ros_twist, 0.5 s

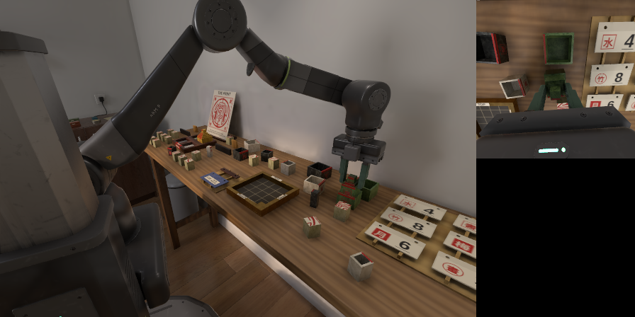R -94 -644 74, 0 0 -100, -93 -37 0, 38. Base. Camera -484 -179 396, 86 -31 -41, -36 -93 -6

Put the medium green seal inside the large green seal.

twist: {linear: {x: -0.001, y: -0.001, z: -0.047}, angular: {x: 0.00, y: 0.00, z: 0.00}}
gripper: {position: 0.000}
cmd_vel: {linear: {x: 0.000, y: 0.000}, angular: {z: 0.000}}
